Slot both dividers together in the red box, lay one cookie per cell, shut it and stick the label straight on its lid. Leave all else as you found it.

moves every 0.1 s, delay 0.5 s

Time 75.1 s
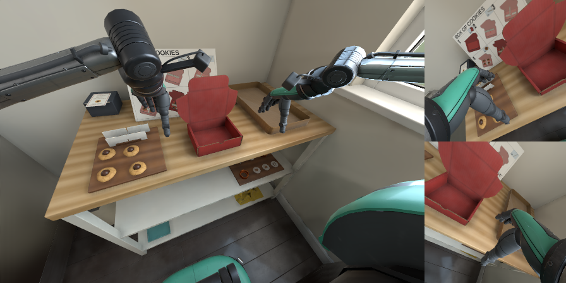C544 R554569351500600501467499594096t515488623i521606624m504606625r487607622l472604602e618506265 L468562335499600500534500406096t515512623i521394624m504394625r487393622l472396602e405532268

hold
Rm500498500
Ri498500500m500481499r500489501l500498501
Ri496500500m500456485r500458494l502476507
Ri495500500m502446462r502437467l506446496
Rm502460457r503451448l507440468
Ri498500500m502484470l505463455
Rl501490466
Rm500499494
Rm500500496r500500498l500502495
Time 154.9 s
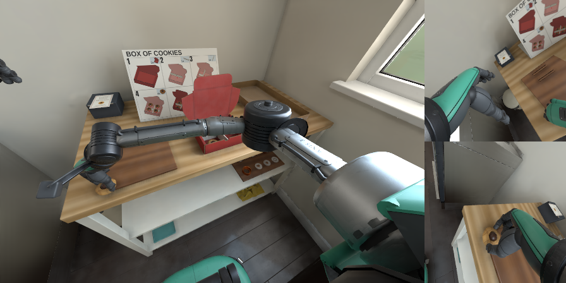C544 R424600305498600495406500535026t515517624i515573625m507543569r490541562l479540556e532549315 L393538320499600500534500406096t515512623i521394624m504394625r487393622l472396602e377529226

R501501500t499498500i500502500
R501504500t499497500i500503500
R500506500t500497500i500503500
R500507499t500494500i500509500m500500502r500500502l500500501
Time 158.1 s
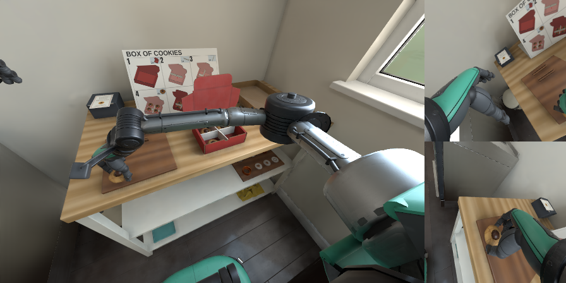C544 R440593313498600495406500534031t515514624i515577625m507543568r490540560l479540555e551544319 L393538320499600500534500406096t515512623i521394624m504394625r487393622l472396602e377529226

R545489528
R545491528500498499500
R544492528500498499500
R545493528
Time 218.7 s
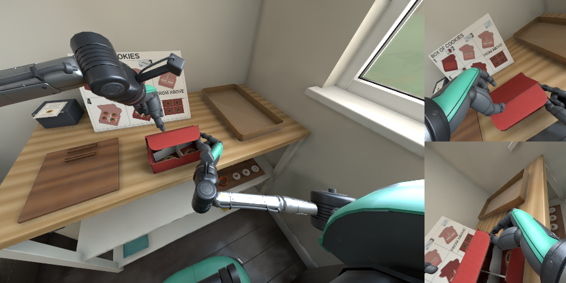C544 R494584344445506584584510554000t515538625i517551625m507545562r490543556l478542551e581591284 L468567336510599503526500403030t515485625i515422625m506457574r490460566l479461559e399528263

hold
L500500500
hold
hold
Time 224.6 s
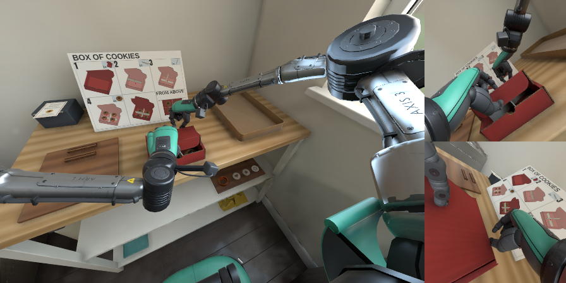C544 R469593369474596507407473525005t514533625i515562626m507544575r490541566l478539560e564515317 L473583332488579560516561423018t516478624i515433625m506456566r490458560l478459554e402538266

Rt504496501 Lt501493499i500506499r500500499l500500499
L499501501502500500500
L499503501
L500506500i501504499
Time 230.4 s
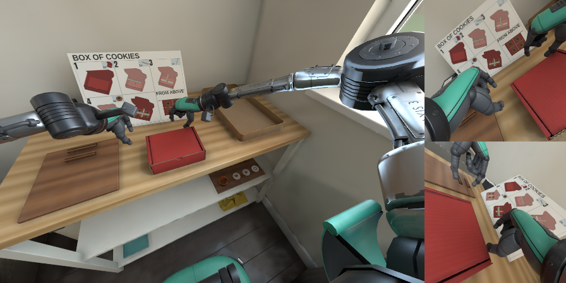C544 R472588369462591518412458524025t515519625i515575626m507544575r490541566l478539560e576521315 L429583340503598522525520405023t515480624i515426625m507457574r490459566l478460559e381534239

R517496494496499492500 L448504509513498505500
R517496496495497491500 L448503509513498505500
R516496497495496492500 L448503509514498505500
R515497497495496493500 L448503509514498505500
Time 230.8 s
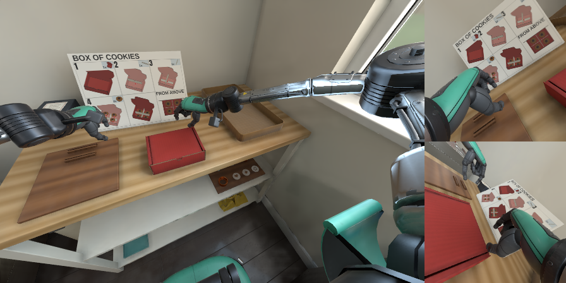C544 R478584366462589523414457525025t515519625i515575626m507544575r490541566l478539560e583518311 L407583344497593536524536410023t515480624i515426625m507457574r490459566l478460559e378538228

R514498497495496494500 L448504509513499505500
R513498498495495495500 L448503509513499504500
R511499498496495496500 L449503509512498504500
R509498498497496498500e506504499 L453502509511498504500
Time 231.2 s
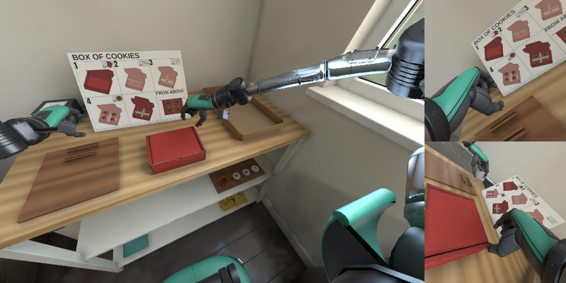C544 R485583364471594516409468525025t515519625i515575626m507544575r490541566l478539560e582508308 L385584349489584553523554419023t515480624i515426625m507457574r490459566l478460559e377541223

R508499499498496499500e506506500 L456501509510498504500e514540511
R507500499498497499500e504506501 L464501508509499503500e520545514
R505500499498497499500e503505501 L471502508507499503500
R503501499e503505501 L479506503505498502500
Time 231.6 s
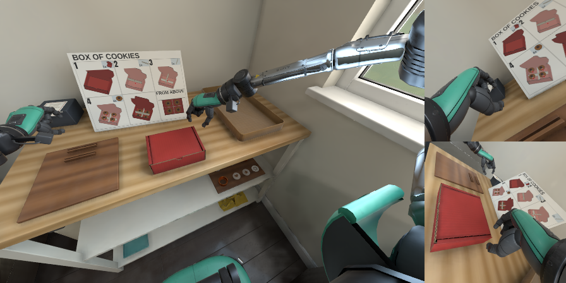C544 R491582362477597508405476520025t515519625i515575626m507544575r490541566l478539560e582505307 L363585353483573567520569430023t515480624i515426625m507457574r490459566l478460559e378550222

Re503506501 L489505500
R501500500
hold
hold
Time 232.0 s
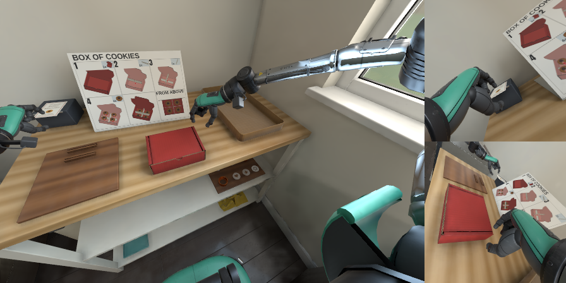C544 R494582362478598504404478516025t515519625i515575626m507544575r490541566l478539560e584507307 L347585358480564575516577439023t515480624i515426625m507457574r490459566l478460559e386568228

hold
hold
Ri500501500
Rt516506500i500512500m499500505r500499501 L500499500
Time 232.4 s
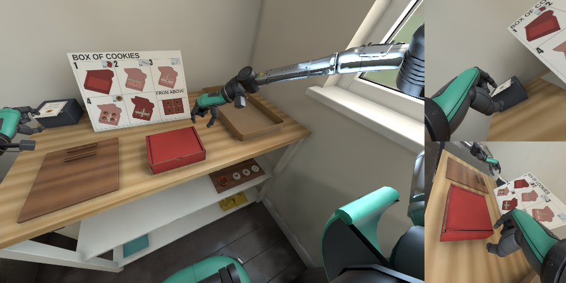C544 R494582362478598503404478516025t515519625i515575626m507544575r490541566l478539560e585509307 L344587358478562576517579441023t515480624i515426625m507457574r490459566l478460559e390573230

Rt540525493i502529497m498511531r500500517l500500504
Rt551547478i506552483m497554550r497527548l497508529
Rt535561462i508550476m498597527r493579545l487543544
Rt500562455i509531480m500595492r493597513l478575523
Rt486541469i506513490r496573482l485569498
Rt490516487i503507493m501511492r500522488l495535487
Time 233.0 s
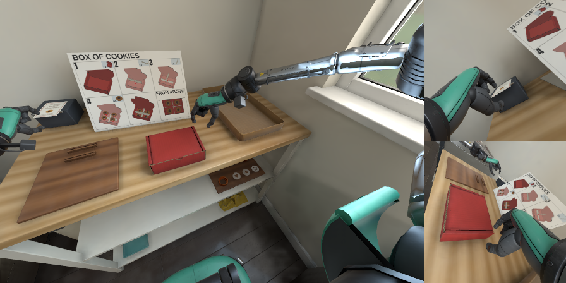C544 R494582362478598503404478516026t525522625i515583626m506543579r490540568l478539560e585509307 L344586358478561576517579441023t515480624i515426625m507457574r490459566l478460559e390573230

Rt496501501i502500500m500493506r501502498l501511492
Rt496491511i502491509m500446522r502472516l501497502
Rt489485516i502479515m501403496r505423507l507459513
Rt480481515i502476515m501408454r506405466l516424492
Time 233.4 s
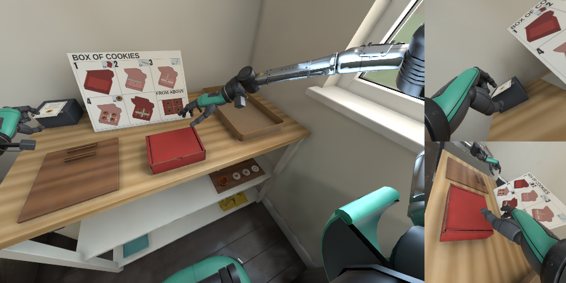C544 R494582362478598503404478516032t567593581i525637603m504644611r483626613l461597602e585509307 L344586358478561576517579441023t515480624i515426625m507457574r490459566l478460559e390573230

Rt479486509i501484509m499450442r505436441l516432461
Ri500490505r502480451l517468454
Rt494496501l505496472
Rt499497500i500497501m500500494r500501495l499500490
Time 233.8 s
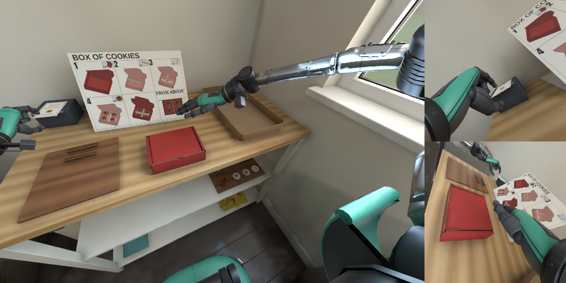C544 R494582362478598503404478516011t556597583i528633608m505613625r484619616l461613594e585509307 L344586358478561576517579441023t515480624i515426625m507457574r490459566l478460559e390573230

Rr500500498l499501497 L499500501t500497500i500503500
Rr500501498l500501499 L496502507500499500500t500495500i500505500
L493504514i500505500
L493504518500499500500t500496500i500505500
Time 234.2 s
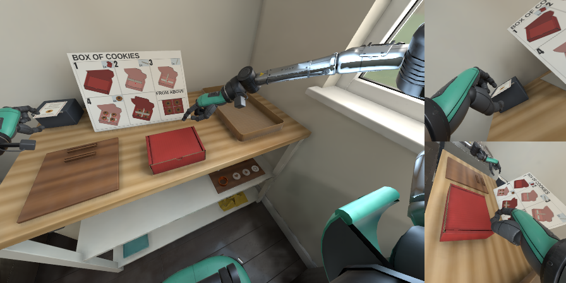C544 R494582362478598504404478516000t533580595i529611621m505540569r490537562l479537561e585509307 L344586358478561576517579441023t515480624i515426625m507457574r490459566l478460559e390573230

L493503519t500496500i500505500
L494501517t500496500i500506500
L497501513t500495500i500506500
L499500507t500495500i501506500
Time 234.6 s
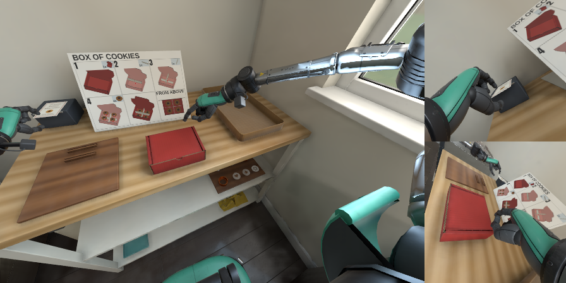C544 R494582362478598504404478516000t533578594i529610621m505540564r490538559l478538555e585509307 L343587360477562576517579441018t515477624i515430625m507457574r490459566l478460559e393574235

Lt500496500i501506500
L499499500t500495500i501506500
Lt500495500i501506500
Lt500495500i501506500
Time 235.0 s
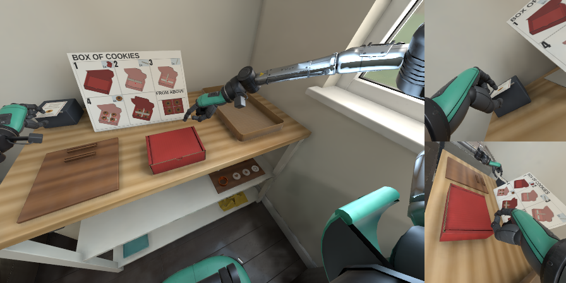C544 R494582362478598504404478516000t533578594i529610621m505540564r490538559l478538555e585509307 L340588367477562575518579441010t515472624i515436626m507457574r490459566l478460559e398572247

Lt500495500
Lt500497499i500504499
Lt501493497i501508497m500500499r500500499l501500499
Lt501488496i502513495m500500497r500500497l501500497
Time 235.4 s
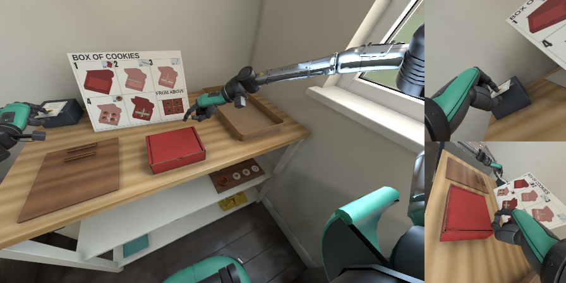C544 R494582362478598504404478516000t533578594i529610621m505540564r490538559l478538555e585509307 L339588368477562575518579441001t515466625i516444626m507457574r490459566l478460559e399572248

Lt501488495i502514494
Lt501489496m500500497r500500497l501500497
L500501500m500500497r500500497
Lt501491497m500500497r500500497l500500498
